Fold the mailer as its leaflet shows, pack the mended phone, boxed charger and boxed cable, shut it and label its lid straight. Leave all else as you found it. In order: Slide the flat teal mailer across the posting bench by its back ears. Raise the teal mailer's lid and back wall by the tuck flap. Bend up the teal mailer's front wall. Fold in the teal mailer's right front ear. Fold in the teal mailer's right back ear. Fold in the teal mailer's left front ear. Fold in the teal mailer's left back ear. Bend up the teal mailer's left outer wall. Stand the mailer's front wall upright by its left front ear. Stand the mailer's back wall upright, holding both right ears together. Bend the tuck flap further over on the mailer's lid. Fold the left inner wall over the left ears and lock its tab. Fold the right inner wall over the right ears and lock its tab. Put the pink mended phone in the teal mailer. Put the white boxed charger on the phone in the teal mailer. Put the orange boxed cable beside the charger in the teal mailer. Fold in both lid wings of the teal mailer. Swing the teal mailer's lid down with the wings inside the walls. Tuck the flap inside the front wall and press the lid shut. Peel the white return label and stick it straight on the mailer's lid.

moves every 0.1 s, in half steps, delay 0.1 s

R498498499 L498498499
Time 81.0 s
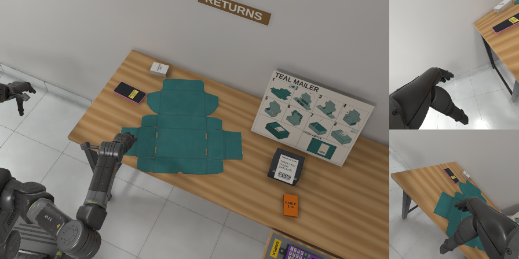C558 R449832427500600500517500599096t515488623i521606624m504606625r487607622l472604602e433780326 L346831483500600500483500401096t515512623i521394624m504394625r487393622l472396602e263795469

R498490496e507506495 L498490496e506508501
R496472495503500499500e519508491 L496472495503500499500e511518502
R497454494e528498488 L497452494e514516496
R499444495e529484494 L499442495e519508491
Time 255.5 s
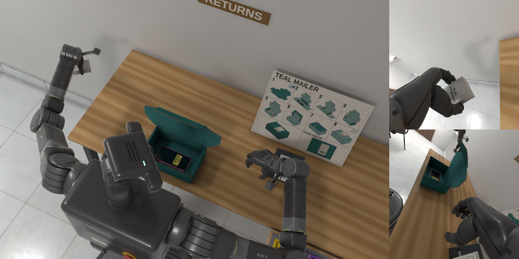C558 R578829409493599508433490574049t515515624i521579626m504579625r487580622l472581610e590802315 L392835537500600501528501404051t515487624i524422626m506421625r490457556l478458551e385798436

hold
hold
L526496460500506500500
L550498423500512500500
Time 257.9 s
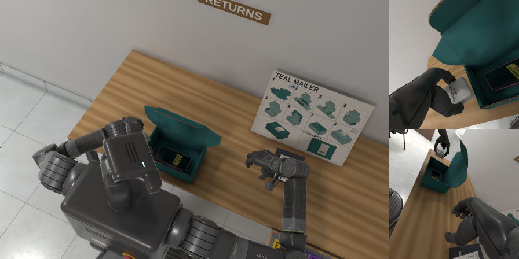C558 R579829408493599508433490574049t515515624i521579626m504579625r487580622l472581610e590802315 L463835446499600501470500405051t515488624i524422626m506421625r490457556l478458551e385824413

L606502462498516499500
L600508468500516500500e590512513
L575536486500512500500e549510499
L549566503e513512486
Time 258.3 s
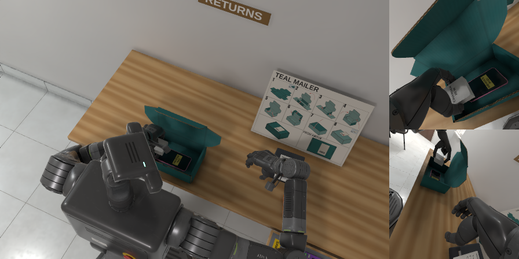C558 R579829408493599508433490574049t515515624i521579626m504579625r487580622l472581610e590802315 L484837439499600500460500408051t515487624i524422626m506421625r490457556l478458551e405829416

L523584516499502497500
L509582519
L501566514
L499546506
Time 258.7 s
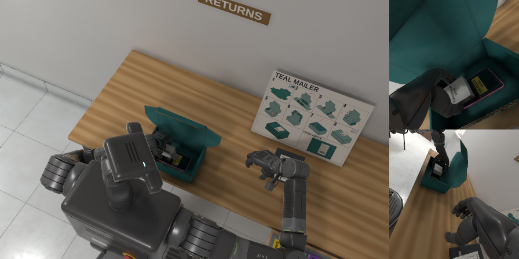C558 R579829408493599508433490574049t515515624i521579626m504579625r487580622l472581610e590802315 L490853441499600500458500409051t515487624i524422626m506421625r490457556l478458551e405831413

L497522501
hold
hold
hold
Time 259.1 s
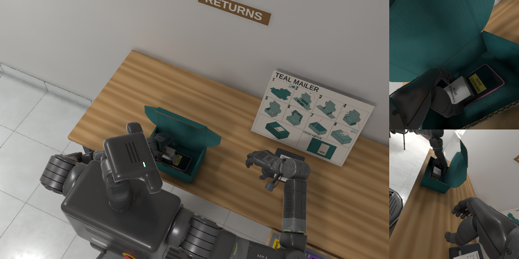C558 R579829408493599508433490574049t515515624i521579626m504579625r487580622l472581610e590802315 L490857441500600500458500409051t515487624i524422626m506421625r490457556l478458551e404832411

hold
Rt500497501i501504501m500502501r500499499
Rt500489501i501512501m500509501r501486494l501496500
Rt500480500i502521500m501518501r502466476l504474492
Rt500478498i502521498m502523500r502463457l507459472
Rt500483498i502512498m502519499r500476456l505465457
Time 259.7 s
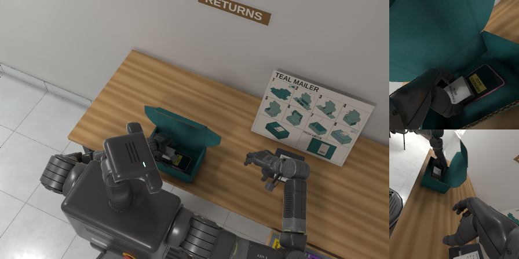C558 R579829408493599508433490574079t515501625i522596627m505592626r490554607l475564606e590802315 L490857442500600500458500409051t515487624i524422626m506421625r490457556l478458551e403832411

Ri501506498r501493469l502484463
Rr501499490l501497479
Rr501500498
R501498498t500503501i500495501m500497500r500501497l501501495 Lt500491499i499505499m500505499
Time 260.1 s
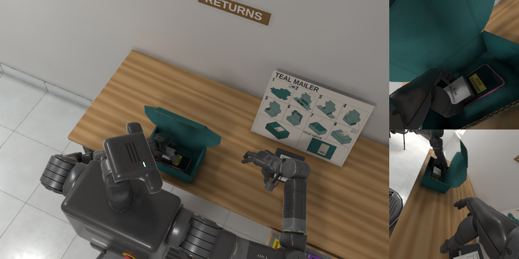C558 R579829408493599508433490574096t515488623i524605624m506606625r490539570l479538564e590802315 L490857442500600500458500409051t515487624i524422626m506421625r490457556l478458551e403832411

R514500492500492500500t500508501i500492501m500492500r500501496l500501496 Lt500497500i500502500m500502500
R528504484498484499500t500509501i500492501m500488500 Lt500501500i500499500m500499500
R535504479499482497500i500495500m500495500 Lt500501500i500498500m500498500
R538504478499480497500t500505500i500495500m500495500 L499496502t500501500i500498500m500498500
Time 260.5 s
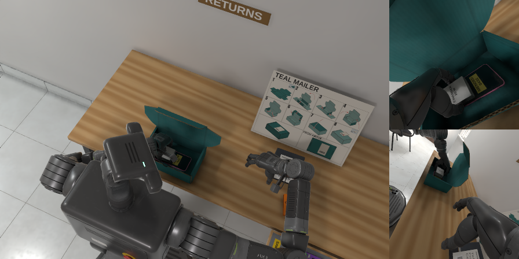C558 R582830406493600507428490569086t515496624i523597625m506597625r490540566l479539560e591801316 L489857442500600500458500409054t515489624i524421626m506420626r490457556l478458551e403832411

R538504478499480497500t500505501i500497500 L498480499t500502500i500497500m500498500
R537504480498480496500t501515501i500493501m500492500r500500498l500500498 L496456495t500505500i500494500m500494500r500501501l500501501
R536506477498482496500t500502500i500499500m500499500r500501500l501500500 L494426487t500510500i500489500m500489500r500503503
R536504477498482499500t500508500i500496500m500496500r500500499l500500499 L487408483t500507500r500502506l500501504e521486528
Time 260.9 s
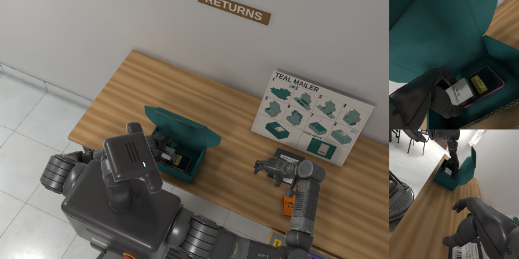C558 R591831402494600505419492559070t515506625i523591626m506592625r490540565l478539559e592800316 L489852441500600500458500409062t515492624i524416626m506416626r490458557l478458551e404831412

R536506477498480499500t500493499i500503499m500502500r500500501l500500501 L472410493506504497500l501503505
R538504478498480496500 L452430511510508494500l501502506
R535504479498480496500 L430458536516512488500r500500502
R535504479498482496500 L414476556521514484500r500500502l500499503
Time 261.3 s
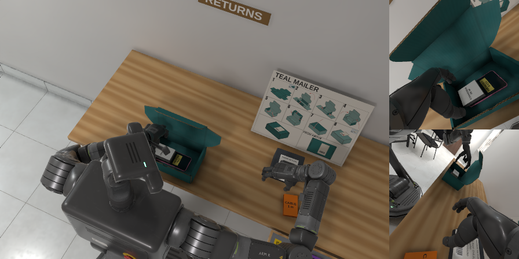C558 R599832397495600504412494547076t515502624i523593625m506593625r490540566l478539559e593798319 L483836441503600505455506411075t515498624i524408626m506408625r490460562l479461557e403828417

R535504479499480497500 L406486566526516483500r500500502l500500502
R536504477499480497500 L406486566527518481500r500500502e334416463
R539506477499480497500 L405488567527518481500r500500502
R539506477497482498500e509482517 L407486568525518480500
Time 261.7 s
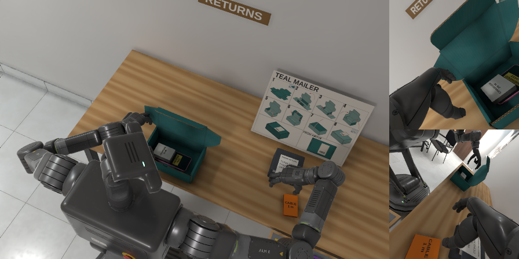C558 R606834392496600503406495535077t515501624i523593625m506593625r490540566l478539559e594797322 L465833455516596522448527419075t515498624i524408626m506408625r490460565l478461559e373817412

R538504478497482498500e512474516 L407486568525518480500
R538504478498482496500e513470514 L409486569527518481500
R538506478499480497500e510474515 L410488568527518481500
R535506479499482497500e508482518 L415490562524518482500
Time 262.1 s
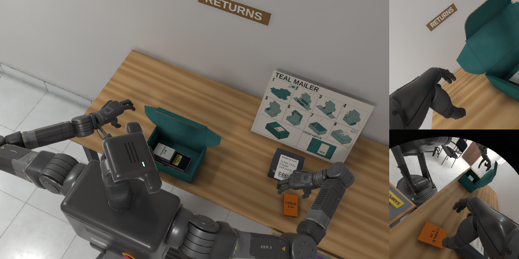C558 R614835388497600501403497523077t515501624i523593625m506593625r490540566l478539559e596792325 L447830469532588536443548433075t515498624i524408626m506408625r490460566l478461560e348792403

R521502487499488497500e505490512 L445494539516512488500
R509498496
hold
hold
